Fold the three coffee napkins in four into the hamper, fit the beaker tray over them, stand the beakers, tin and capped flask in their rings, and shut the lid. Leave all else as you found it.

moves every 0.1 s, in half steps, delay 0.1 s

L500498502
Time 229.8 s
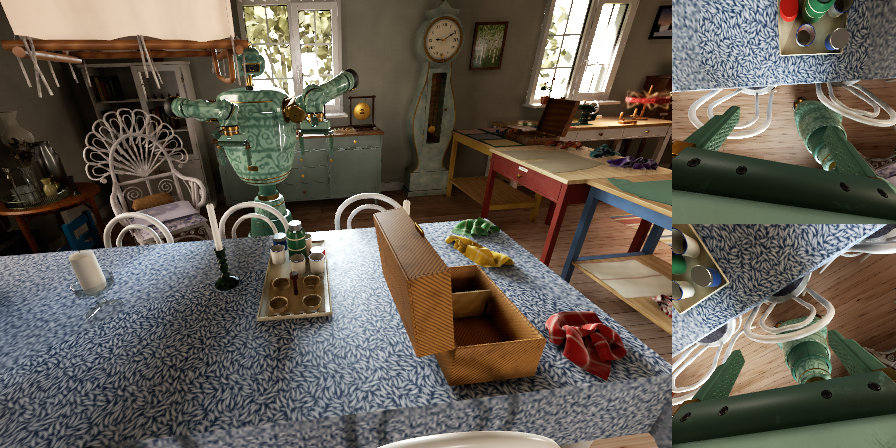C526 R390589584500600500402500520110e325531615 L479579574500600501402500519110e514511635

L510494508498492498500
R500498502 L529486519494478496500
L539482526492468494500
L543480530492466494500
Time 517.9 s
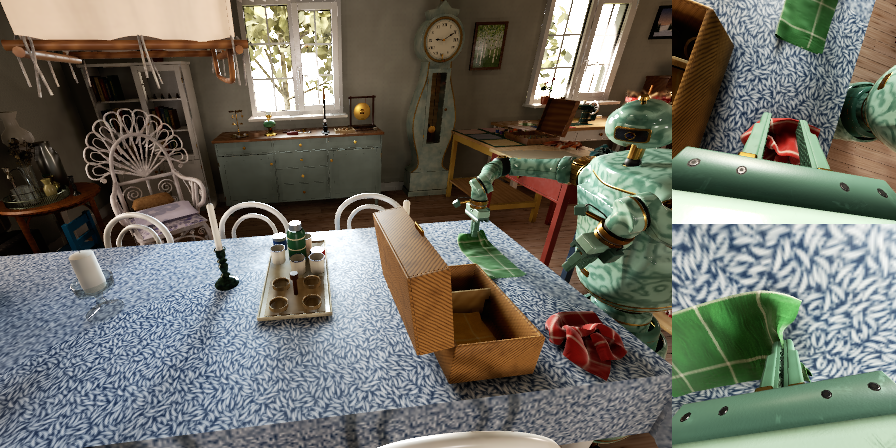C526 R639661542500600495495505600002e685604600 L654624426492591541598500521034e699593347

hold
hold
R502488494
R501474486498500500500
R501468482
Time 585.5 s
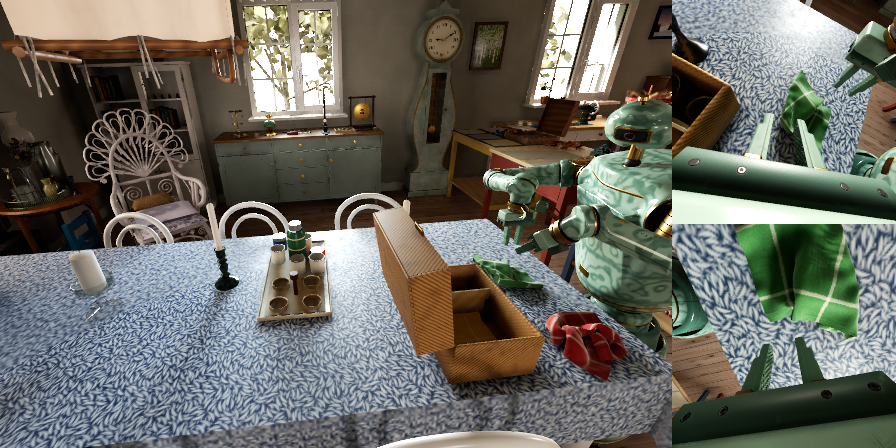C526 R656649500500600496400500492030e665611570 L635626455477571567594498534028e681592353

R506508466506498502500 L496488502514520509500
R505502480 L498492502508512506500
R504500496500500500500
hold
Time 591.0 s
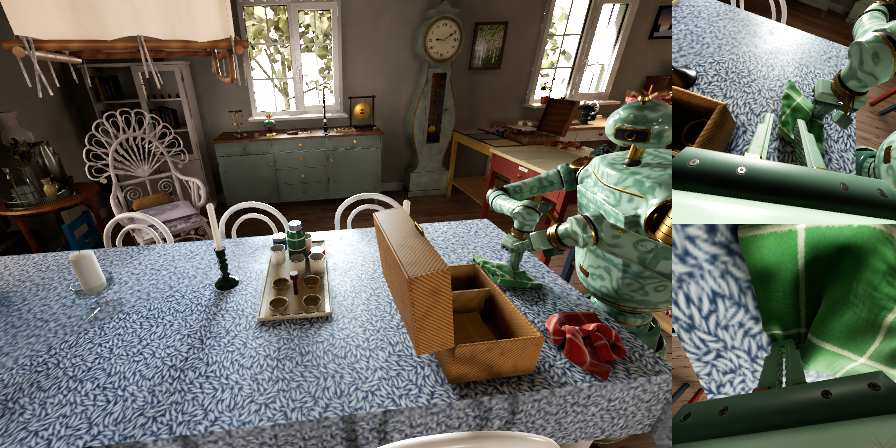C526 R657669493500600500403500476004e668627563 L635624455482564575597500523028e682593353

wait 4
R502506500
hold
hold
R500500500
R500498500
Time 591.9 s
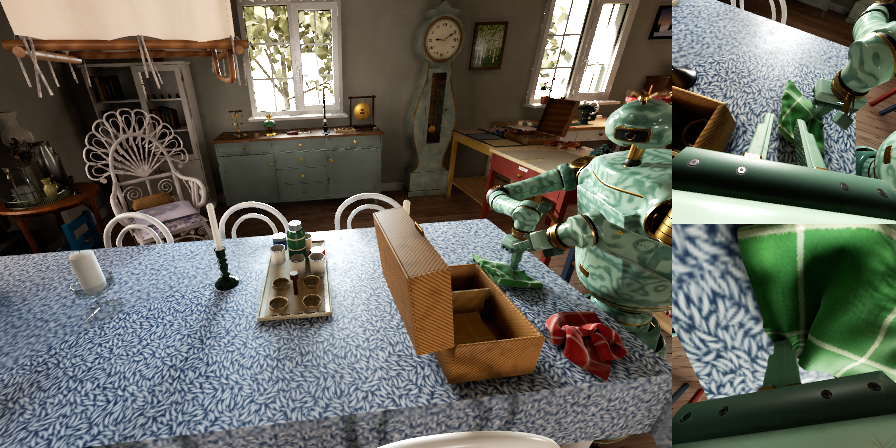C526 R657669493500600500403500476000e668627563 L635624455482564575597500523028e682593353

R500492500
R500484500
R500478500
R498478500
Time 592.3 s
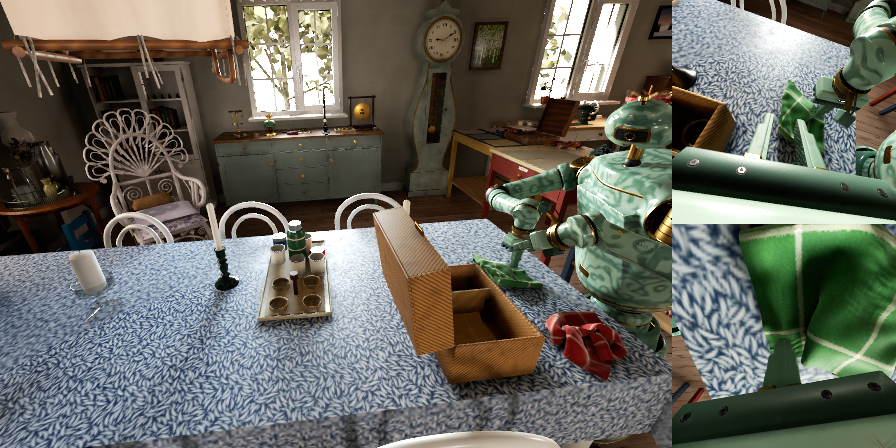C526 R657667493500600500403500477000e667625563 L635624455482564575597500523028e682593353

R498478500
R500486500
hold
hold
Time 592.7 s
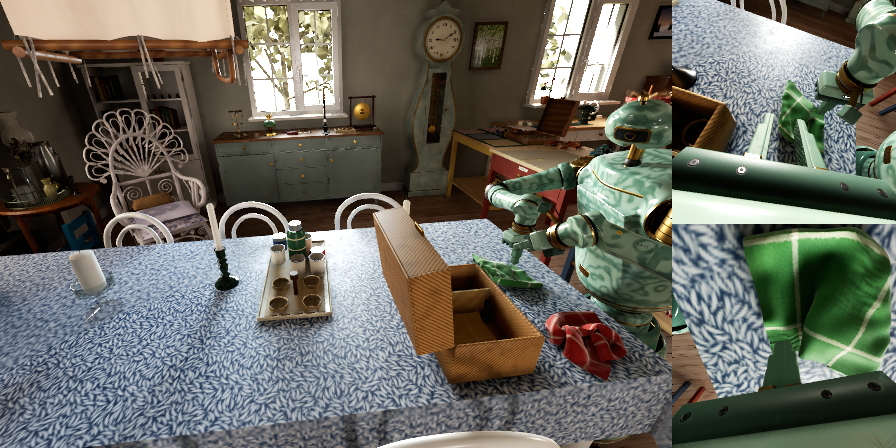C526 R657664493500600500403500477000e666622563 L635624455482564575597500523028e682593353

R502502502500502500531
R504506504500506500500
R504508504500508502500
R504508504500506502500
R504508504500506500500
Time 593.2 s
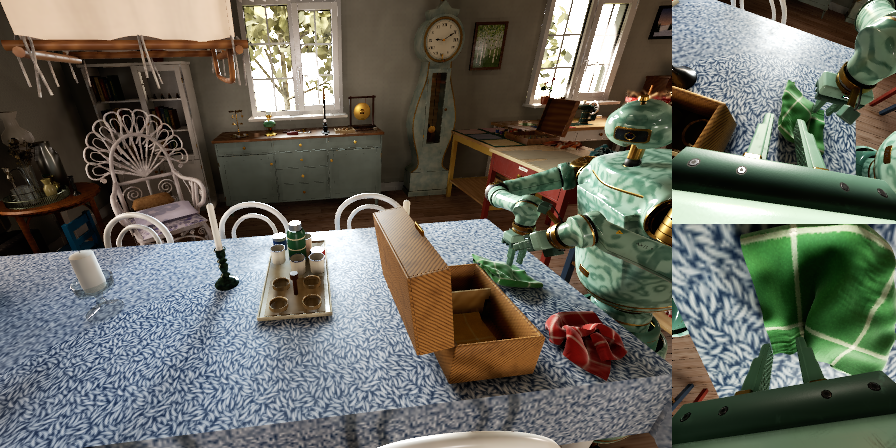C526 R657665493499600500402499481031e667623564 L635624455482564575597500523028e682593353

R504508502500506500500
R502510502
R498510500
R492508498
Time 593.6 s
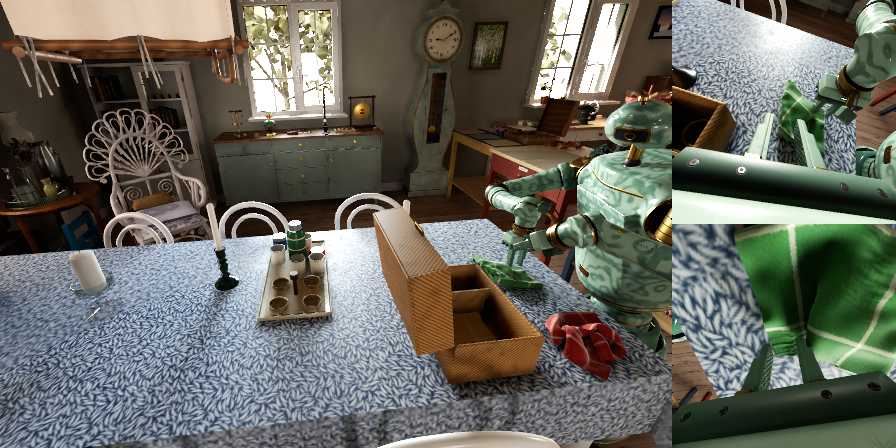C526 R658667494499600500401499484031e667624565 L635624455482564575597500523028e682593353

R488504499
R492500498
hold
R500498500
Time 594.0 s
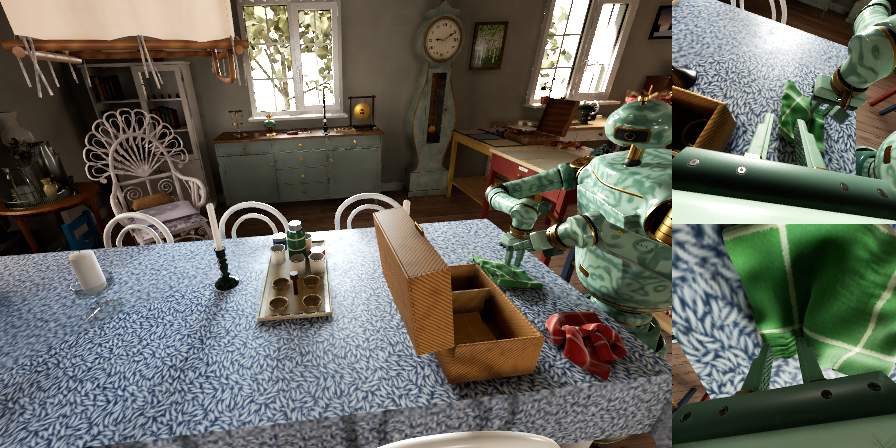C526 R656668494499600500401499484031e667625564 L635624455482564574597500523028e682593353

hold
R500500500
R500502500
R500506500
R502508500
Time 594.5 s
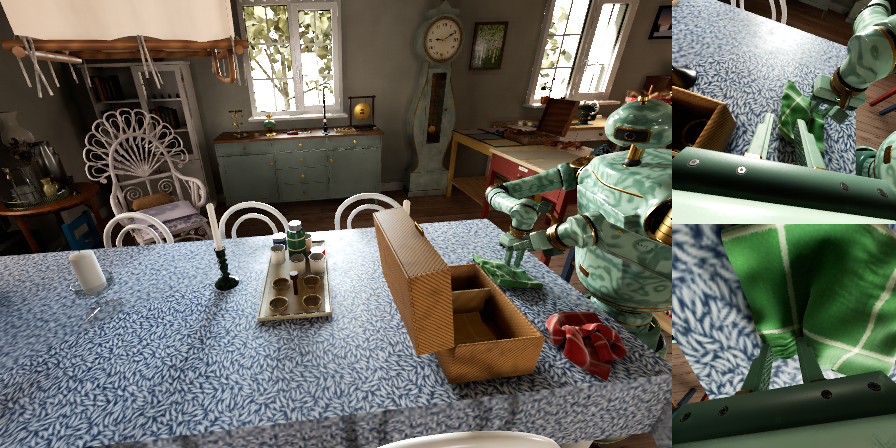C526 R655669494499600500401499484031e668625564 L635624455482564575597500523028e682593353

R502508500
R502506500500502500500
R502498500500500500500
hold
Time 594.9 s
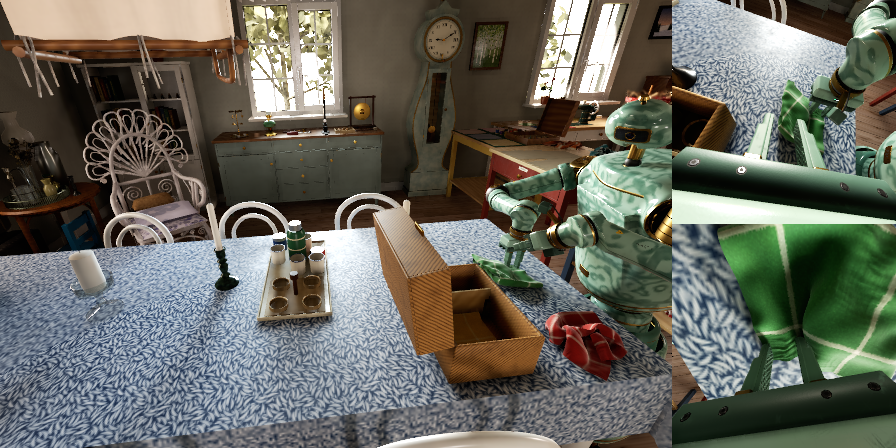C526 R656669494499600500401499484031e668625564 L635624455482564575597500523028e682593353

R500500500
hold
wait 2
R502500500500502500497
R502502502
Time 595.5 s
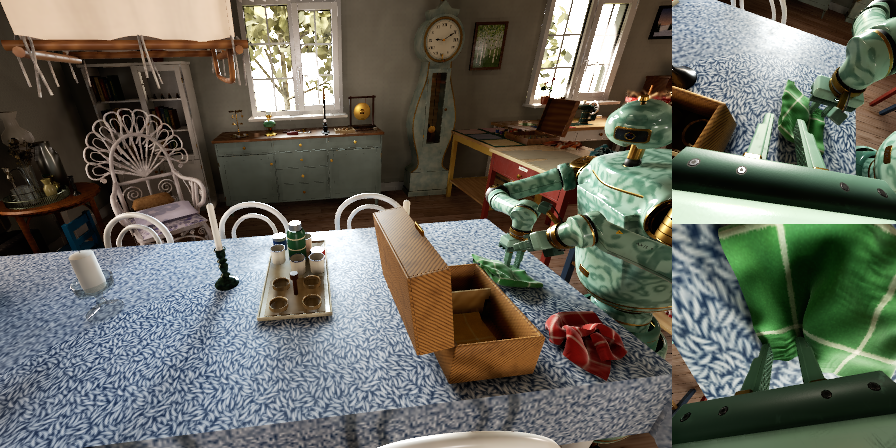C526 R656669494499600500401499484031e668625564 L635624455482564575597500523028e682593353

R500506502
R500506500
R500508500502500500497
R500506500
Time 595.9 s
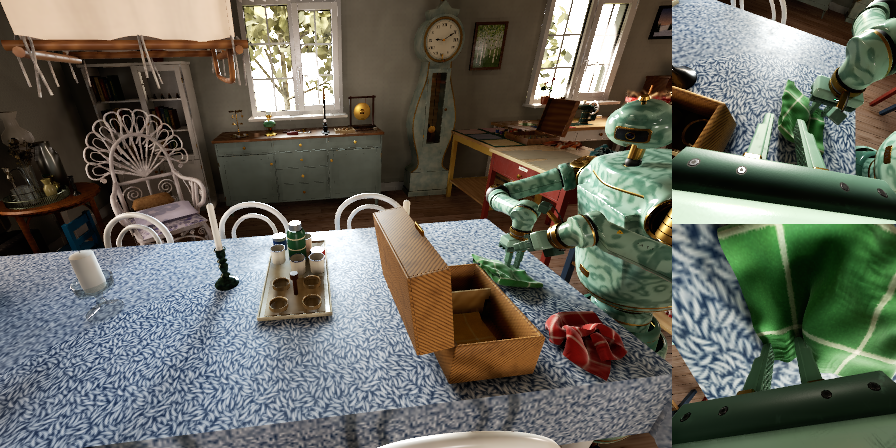C526 R656669494499600500401499484025e668625564 L635624455482564574597500523028e682593353

R500506502500500500496
hold
R500506500500500500497
hold
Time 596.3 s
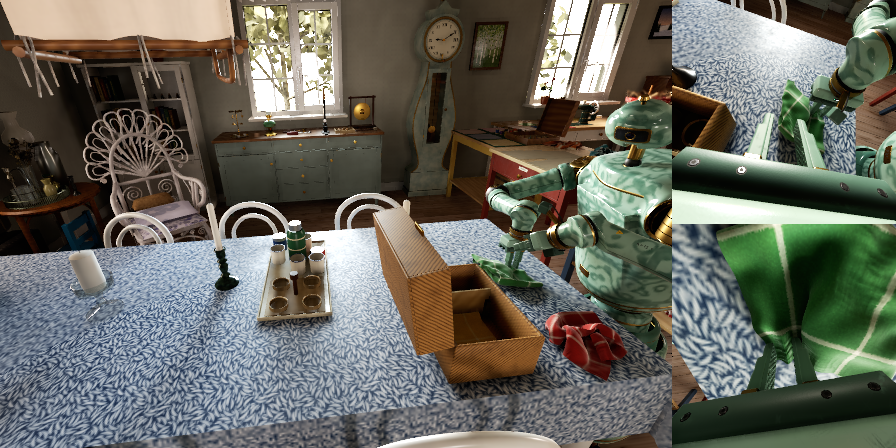C526 R656669494499600500401499484019e668625564 L635624455482564575597500523028e682593353

R502506500500500500497
hold
hold
R500504502
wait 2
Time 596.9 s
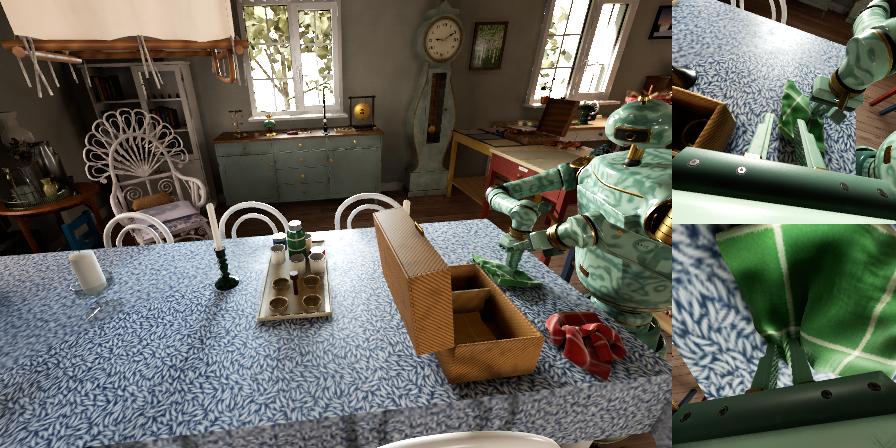C526 R656669494499600500401499484016e668625564 L635624455482564575597500523028e682593353

R502504500500500500497
R502506500
hold
hold
R500506502500500500497
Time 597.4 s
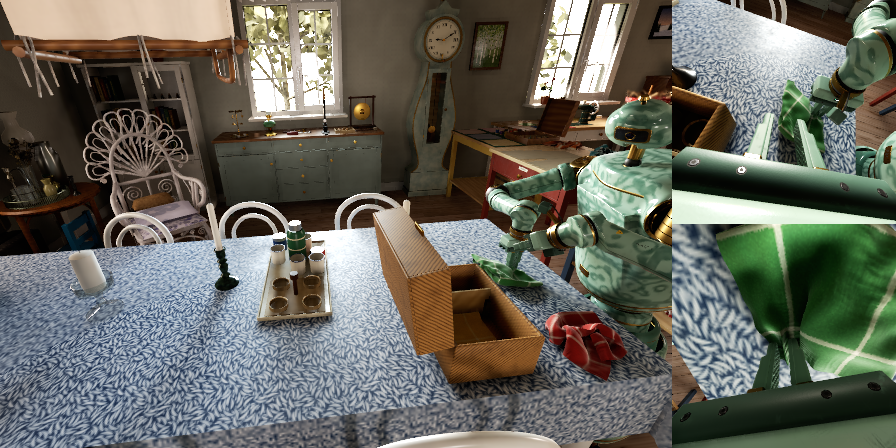C526 R656669494499600500401499484013e668625564 L635624455482564575597500523028e682593353

hold
R500506500502500500497
hold
R502506500500500500497
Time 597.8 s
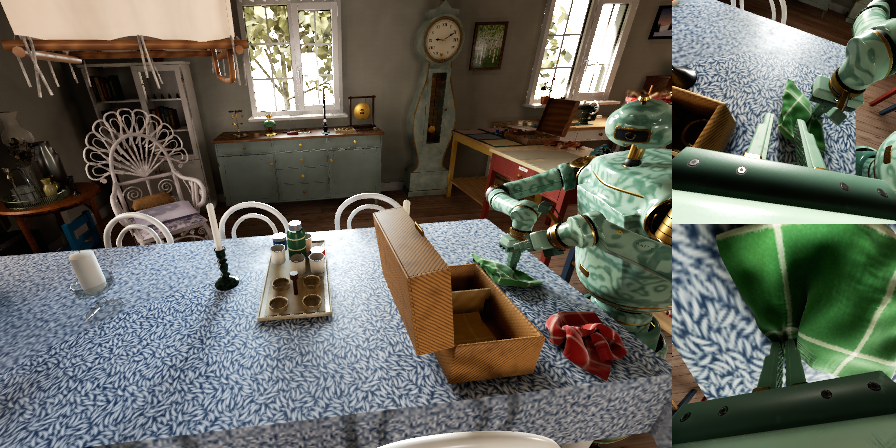C526 R656669494499600500401499484006e668625564 L635624455482564574597500523028e682593353

hold
R502506502500500500504
hold
R502504502500500498495
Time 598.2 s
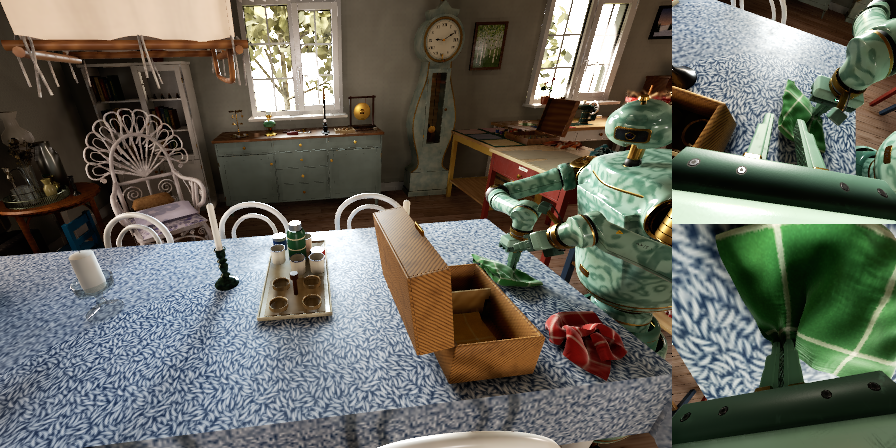C526 R656669494498600500401498484003e668625564 L635624455482564575597500523028e682593353

hold
R500506500500500500500
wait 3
R500500500
R502498500500498498500
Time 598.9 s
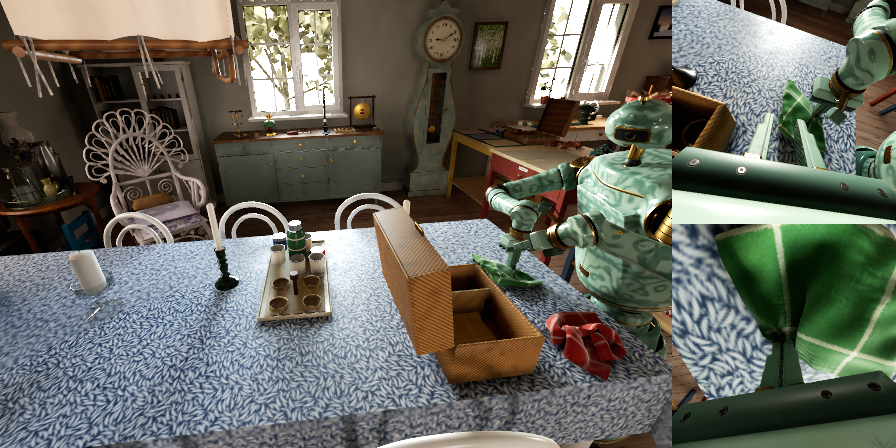C526 R656669494499600500401499484002e668625564 L635624455482564575597500523028e682593353

R500492500
R500484500
R498478500
R498478500
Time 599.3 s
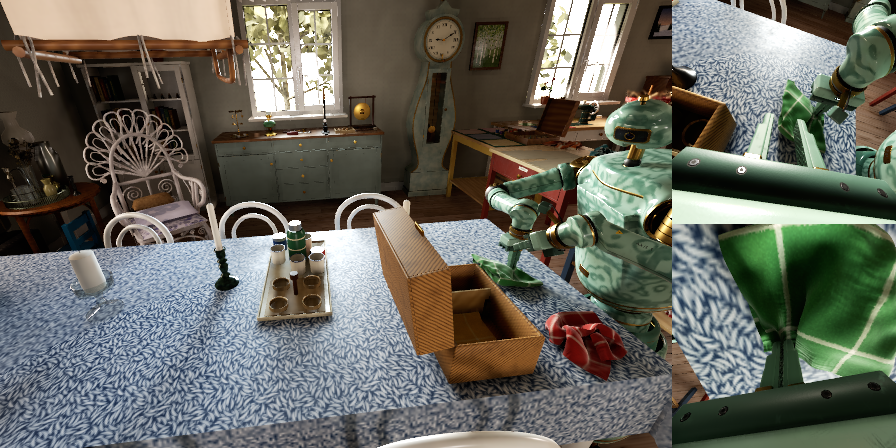C526 R655668494500600500401500483002e667624564 L635624455482564574597500523028e682593353

R498478500
R498480500
R500488500
hold
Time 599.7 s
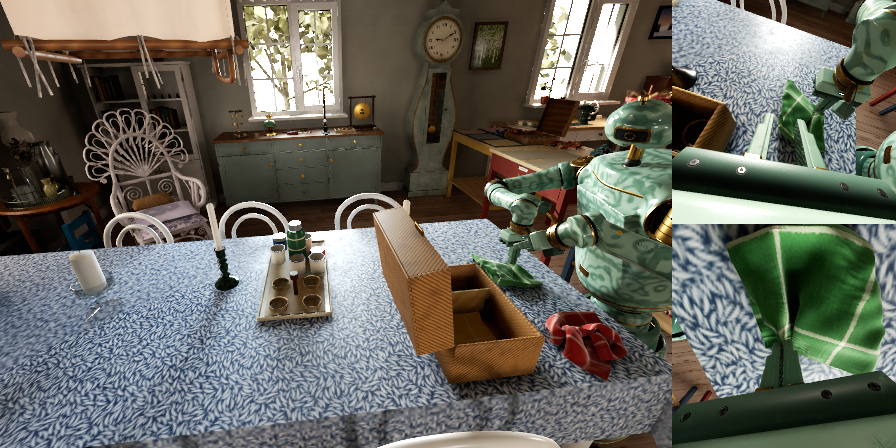C526 R655663494500600500401500483002e665619564 L635624455482564575597500523028e682593353

hold
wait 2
R496472504500502502500
R492444508500502504500
R492432508e488446507
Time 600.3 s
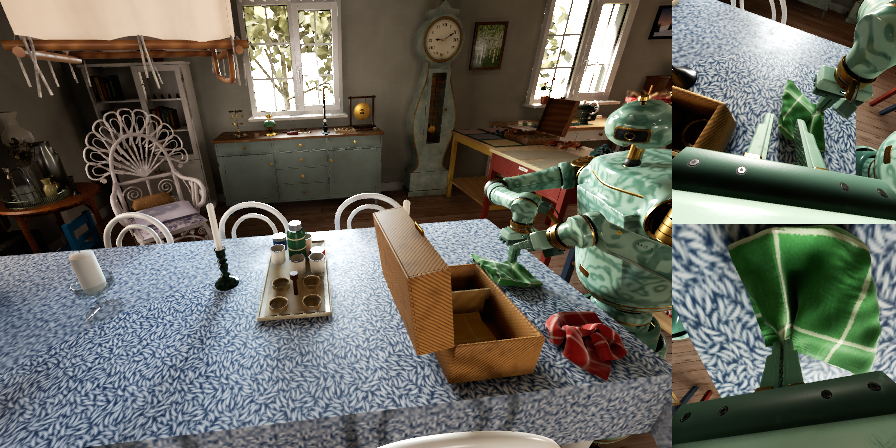C526 R654661494499600500401499484002e665617565 L635624455482564574597500523028e682593353

R492432508500502502500e490448504
R490434508500502502500e492446506
R490434508500502504500e496444506
R492434508e498444506
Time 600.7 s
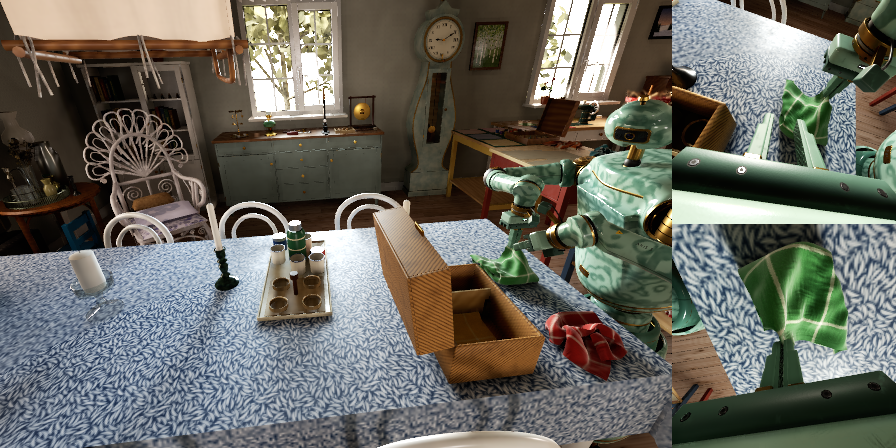C526 R652646496497600500401497485002e663605566 L635624455483564575597500523028e682593353

R492434510500502504500e500444508
R487434515500502506500e503446512
R483430521498502508500e507448518
R483430523498502510500e511448522
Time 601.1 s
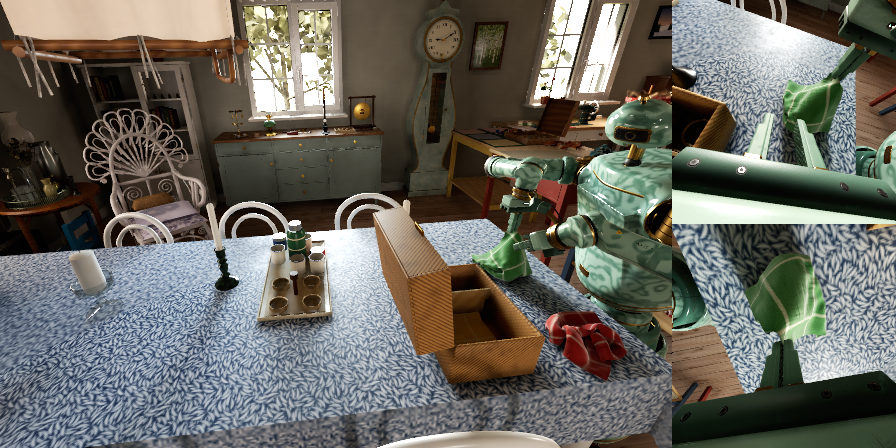C526 R650632498493600500401493486002e663593568 L635624455483564575597500523028e682593353

R481430525498502510500e513452519
R481430523500502510500e513454517
R483432523500502510500
R483430523498502510500
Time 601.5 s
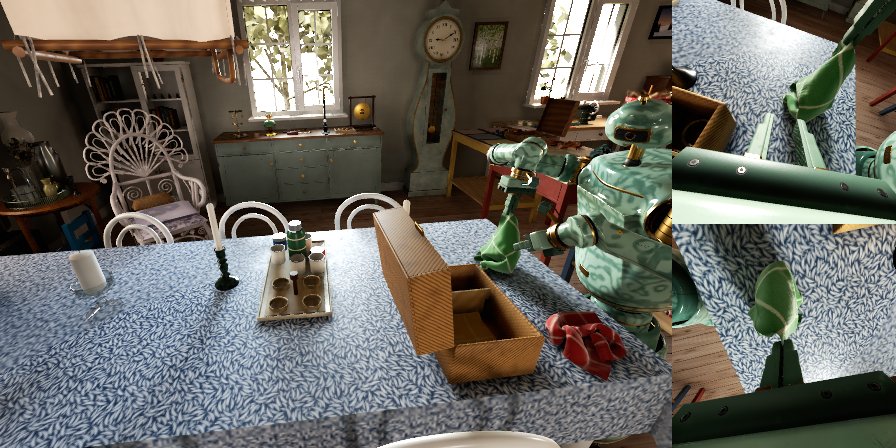C526 R646617503486599498402486488002e665583572 L635624455482564575597500523028e682593353

R481430525498502510500
R481430525498502510500
R481430523499502512500 L500500502
R481430525499502512500e519466511 L499498514504500502500
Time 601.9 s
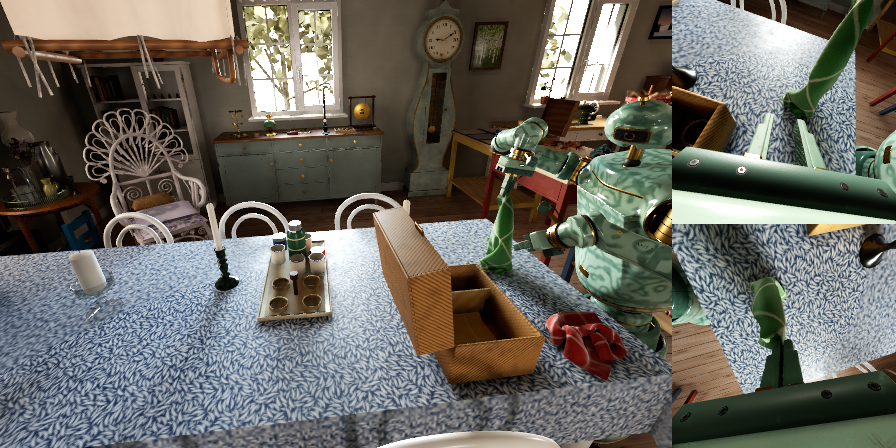C526 R641600509478597497403478490002e671571576 L635624455482564575597500523028e682593353

R483430527501502512500e519464511 L499496528508500502500
R481432527501502514500e525458511 L498498536508500502500
R481430527499502514500e527460513 L498498536508500502500
R481430527499500514500 L498496536510500504500
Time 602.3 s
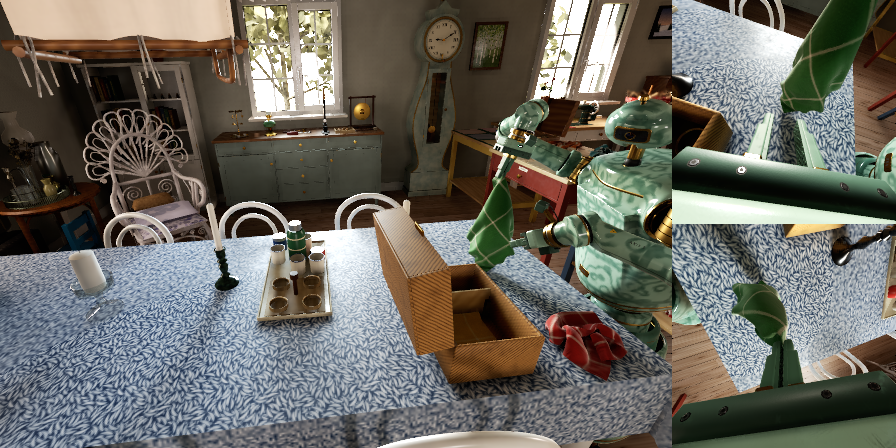C526 R638587514470595498405470491002e674564578 L634624460482561577597500523028e679592354

R479430527499500514500 L498496534510500504500
R479430527499502514500e524466505 L498496534510500502500
R483434525499502512500e526466505 L497496532508500502500
R491458516 L499496520
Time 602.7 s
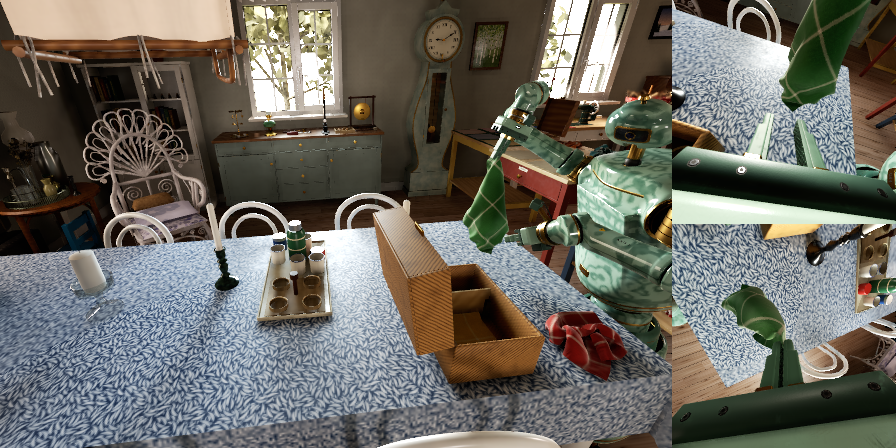C526 R633570521460592497409460492002e680555579 L633624469481555582597499523028e673593358

R498486506500500504500 L500498508502500502500
hold
hold
hold
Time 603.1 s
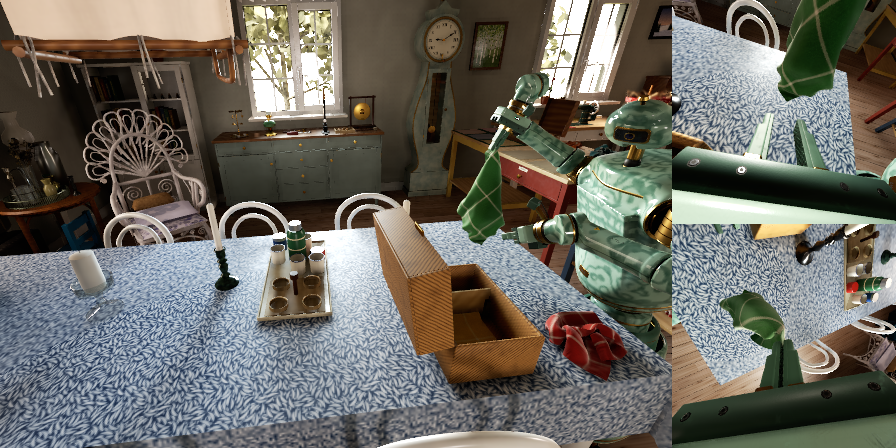C526 R632567522458590497410457492002e681555580 L633624471481553582597500523028e672593359

hold
hold
hold
hold
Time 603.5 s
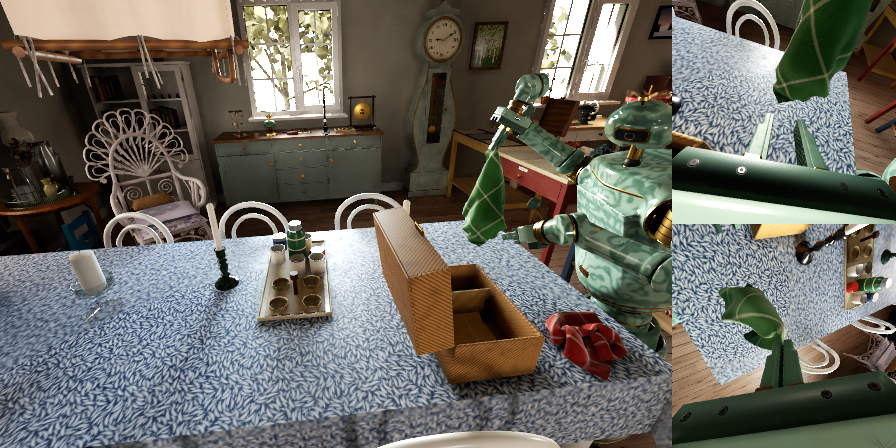C526 R632567522458591497410458492002e681555580 L633624471481553582597500523028e672593359

hold
hold
hold
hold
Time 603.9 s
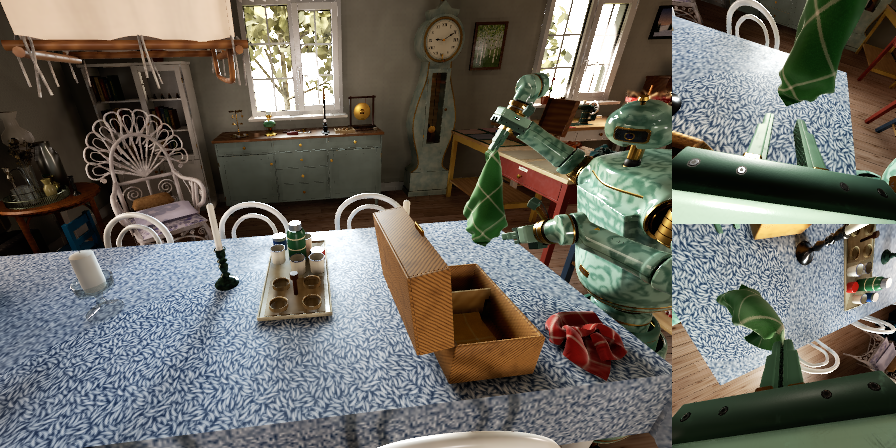C526 R632567522458591497410458492002e681555580 L633624471481553582597500523028e672593359

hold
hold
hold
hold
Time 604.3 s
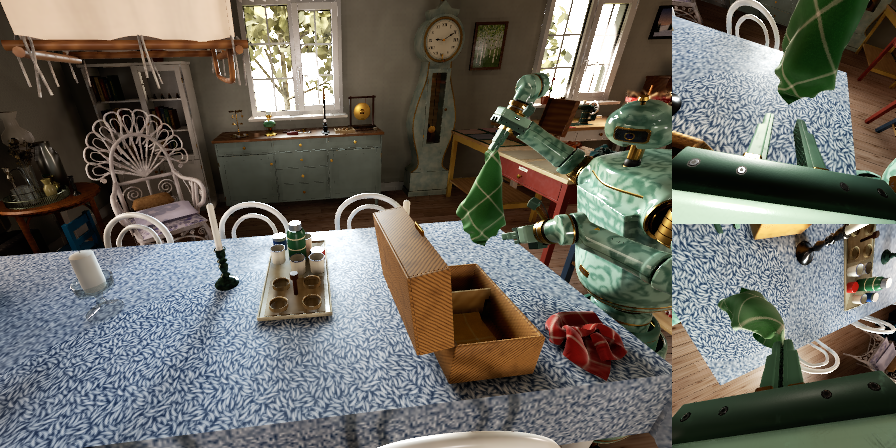C526 R632567522458591497410458492002e681555580 L633624471481553582597500523028e672593359

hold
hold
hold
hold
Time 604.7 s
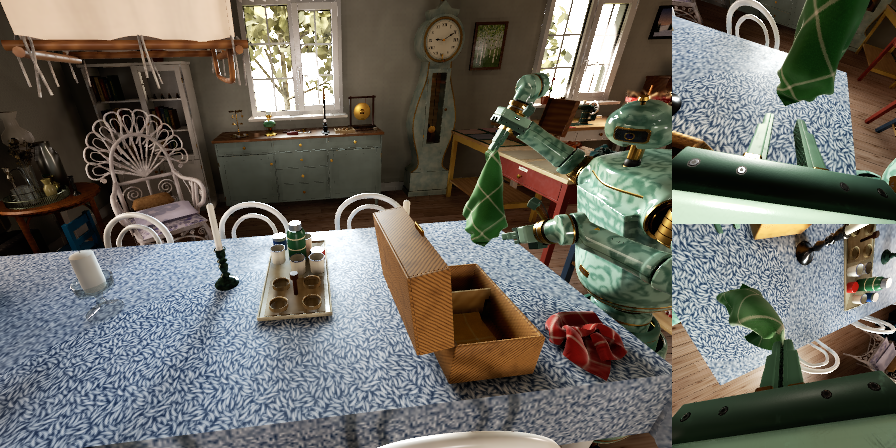C526 R632567522458591497410458492002e681555580 L633624471481553582597500523028e672593359

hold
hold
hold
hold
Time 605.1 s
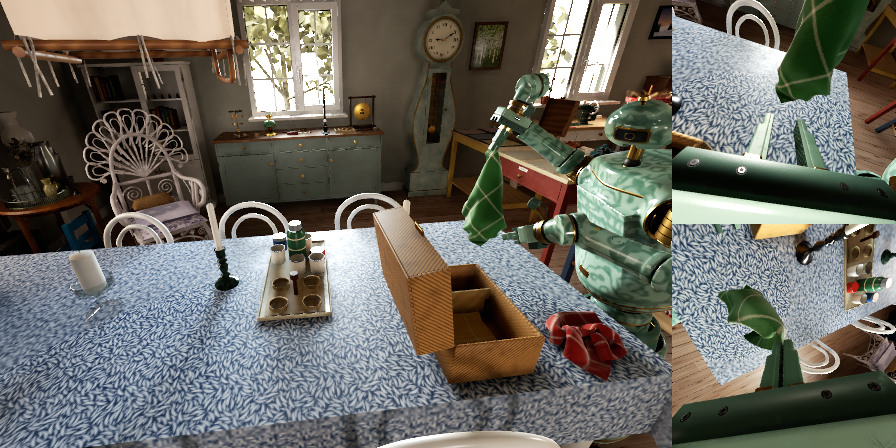C526 R632567522458591497410458492002e681555580 L633624471481553582597500523028e672593359

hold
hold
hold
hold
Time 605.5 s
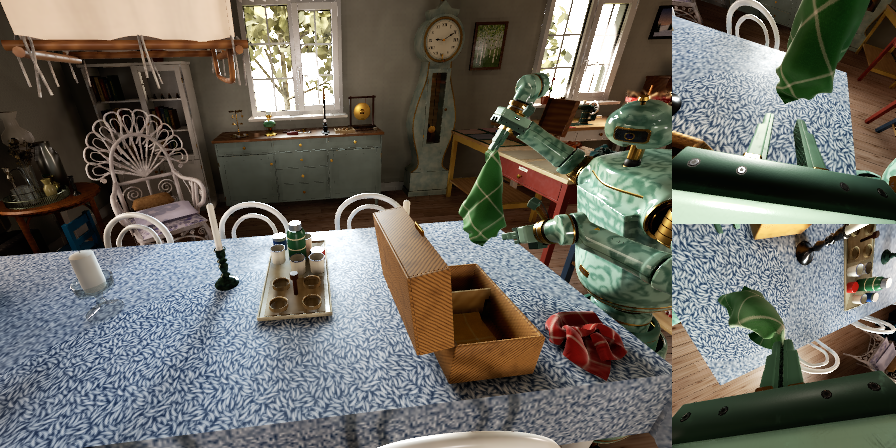C526 R632567522458591497410458492002e681555580 L633624471481553582597500523028e672593359

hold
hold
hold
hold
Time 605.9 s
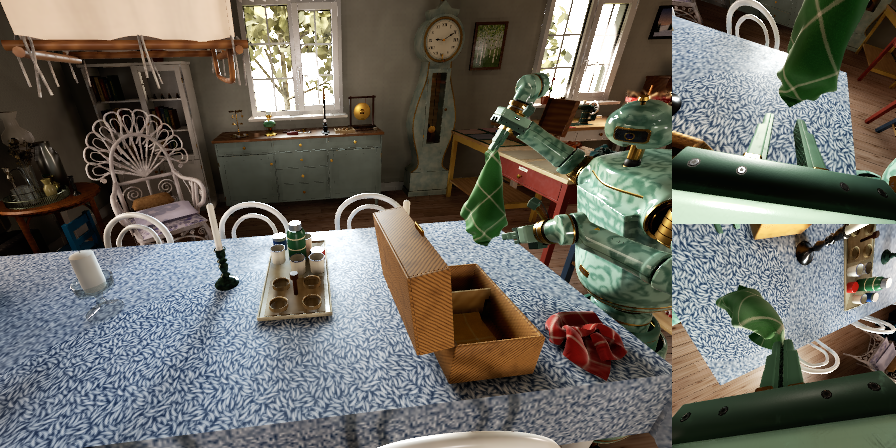C526 R632567522458591497410458492002e681555580 L633624471481553582597500523028e672593359

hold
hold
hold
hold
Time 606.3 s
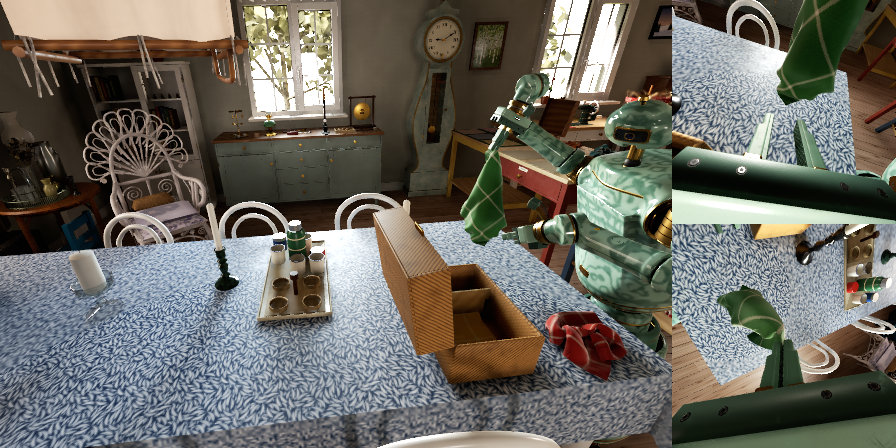C526 R632567522458591497410458492002e681555580 L633624471481553582597500523028e672593359

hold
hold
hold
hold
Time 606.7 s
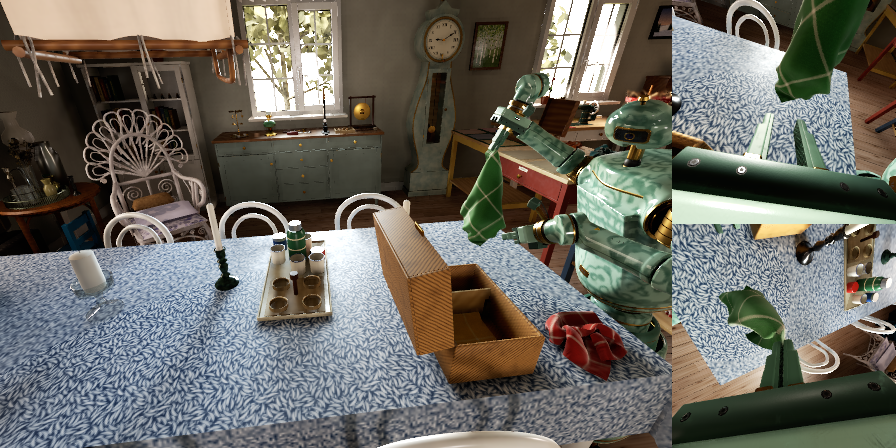C526 R632567522458591497410458492002e681555580 L633624471481553582597500523028e672593359

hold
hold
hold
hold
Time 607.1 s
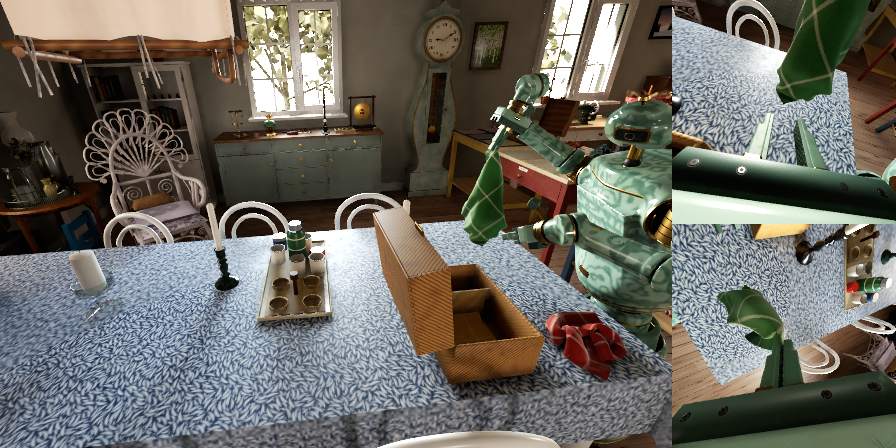C526 R632567522458591497410458492002e681555580 L633624471481553582597500523028e672593359

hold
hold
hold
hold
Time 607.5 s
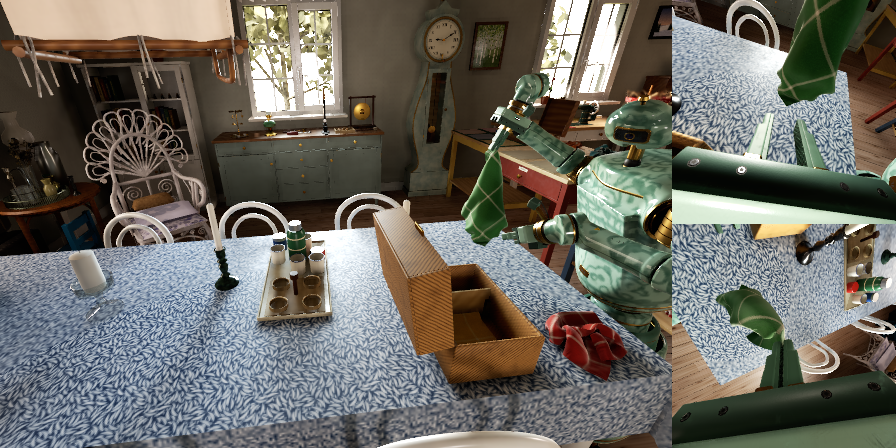C526 R632567522458591497410458492002e681555580 L633624471481553582597500523028e672593359

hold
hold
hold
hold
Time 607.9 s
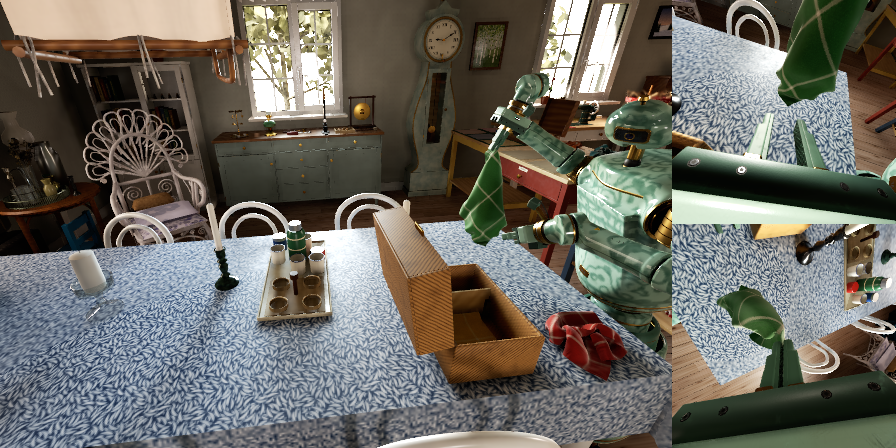C526 R632567522458591497410458492002e681555580 L633624471481553582597500523028e672593359

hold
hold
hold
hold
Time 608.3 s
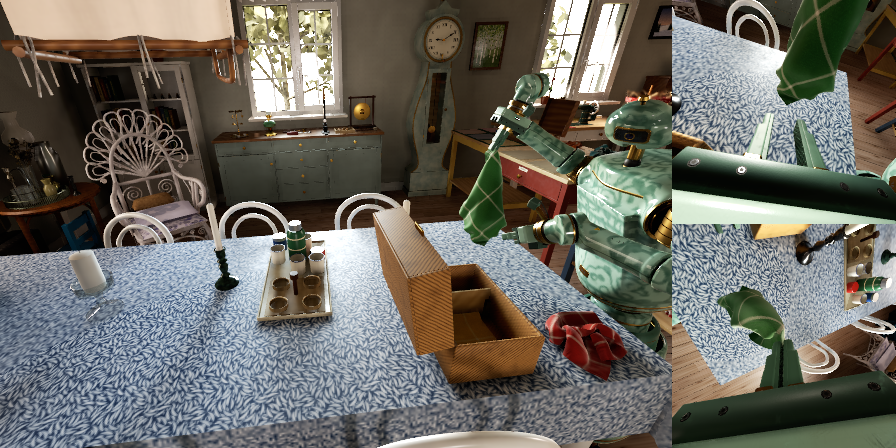C526 R632567522458591497410458492002e681555580 L633624471481553582597500523028e672593359

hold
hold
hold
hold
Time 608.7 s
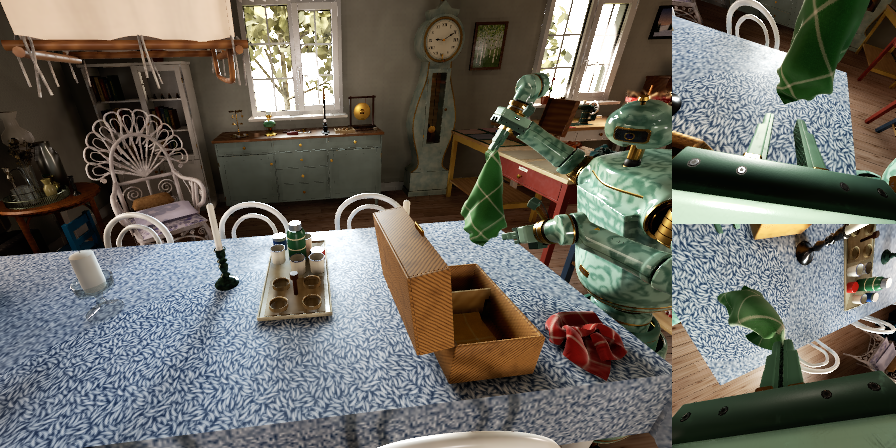C526 R632567522458591497410458492002e681555580 L633624471481553582597500523028e672593359

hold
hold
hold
R498498500496510500500
R496500502492520498500
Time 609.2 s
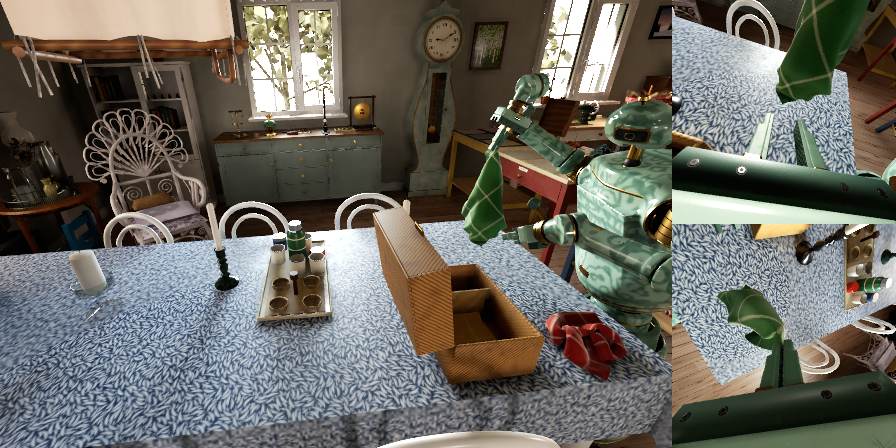C526 R632567522458591497410458493002e681555580 L633624471481553582597500523028e672593359

R496502504490524498500
R496502504490526498500
R496500504490526498500
R496500502490524498500
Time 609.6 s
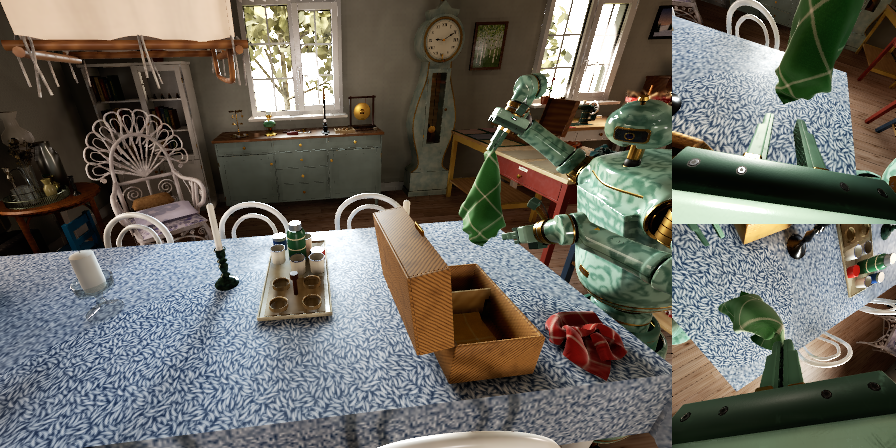C526 R631567523459591498410459515002e682553580 L633624471481553582597500523028e672593359

R496500504490524496500
R496500504490524496500
R498502502490524498500
R498502502490524498500
